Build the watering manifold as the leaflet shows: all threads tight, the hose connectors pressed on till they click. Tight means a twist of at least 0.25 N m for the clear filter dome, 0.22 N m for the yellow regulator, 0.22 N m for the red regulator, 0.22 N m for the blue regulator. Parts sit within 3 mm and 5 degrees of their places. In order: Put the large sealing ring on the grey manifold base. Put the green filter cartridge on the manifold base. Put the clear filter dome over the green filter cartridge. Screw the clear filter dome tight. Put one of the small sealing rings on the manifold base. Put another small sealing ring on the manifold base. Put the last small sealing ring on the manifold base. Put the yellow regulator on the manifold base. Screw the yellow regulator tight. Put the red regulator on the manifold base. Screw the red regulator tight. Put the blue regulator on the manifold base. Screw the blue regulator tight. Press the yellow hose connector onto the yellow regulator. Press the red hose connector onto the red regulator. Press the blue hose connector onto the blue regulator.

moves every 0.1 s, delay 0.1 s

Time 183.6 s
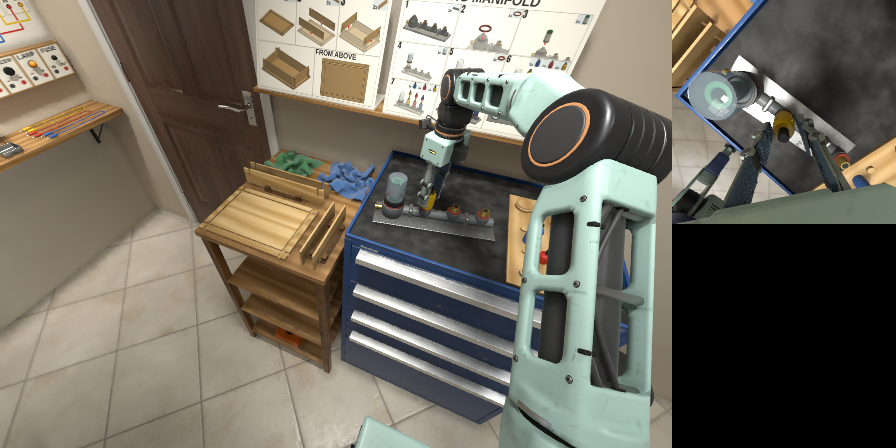C546 R562625397501600500563499578041e561537311

R500500500500445500500
R500500500500445500500
R499500500499445500500
R500500500499444500500
R500500500500445500500e512506500
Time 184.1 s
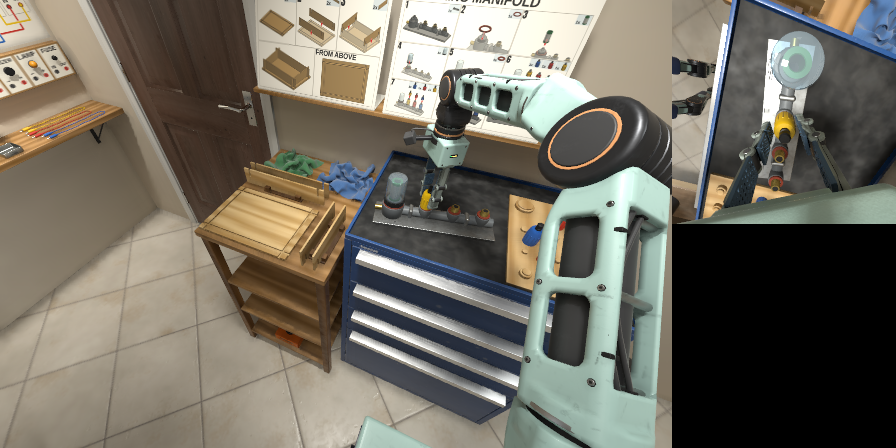C546 R562625397501600500464500593041e567539310

R500500500500445500500
R500500500499446500500
R500500500499445500500
R500500500499445501500
R500500500500446500500e511508500
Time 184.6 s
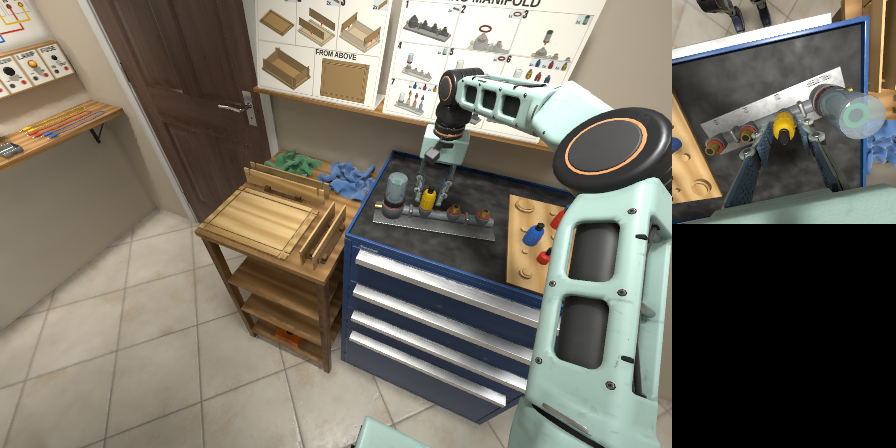C546 R562625397500600500401500516041e572543310

R500500501500445500500
R500500500499445500500
R500500500499445500500
R499500500500445500500
R500500500500445500500e509508500
